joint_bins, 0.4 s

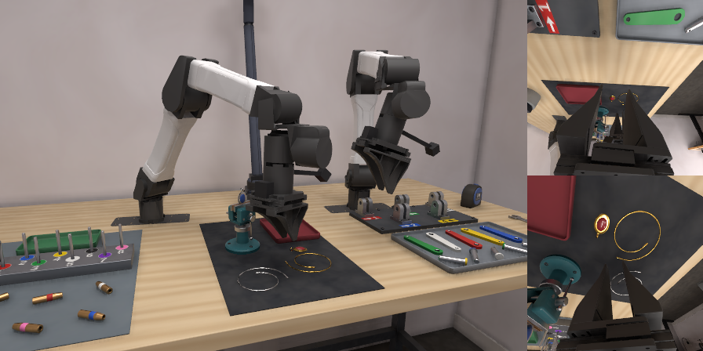R joints 41 34 74 70 95 93, 362 5 877, 7 -5 -100, 79 62 3, 22. L joints 11 -8 109 73 72 -80, 305 242 948, 3 -32 -95, 100 -3 4, 37. Camera 984 -165 1132, -96 18 -21, 18 98 0

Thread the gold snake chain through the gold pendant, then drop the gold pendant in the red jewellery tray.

141 142 118 130 143 116 75 129 129 127 129 129 128 126
